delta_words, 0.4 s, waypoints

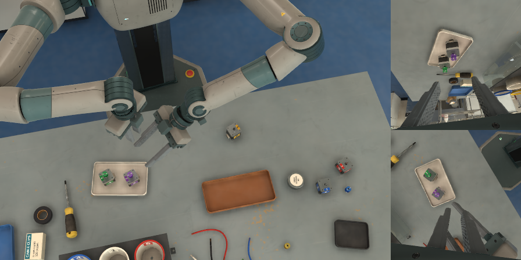R -191 1203 495, 0 100 0, 52 0 85, 23. L -166 1288 462, -65 67 -37, 49 0 -87, 66. Base. Camera 2270, 0 92 39, 100 0 0

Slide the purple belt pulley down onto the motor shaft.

done
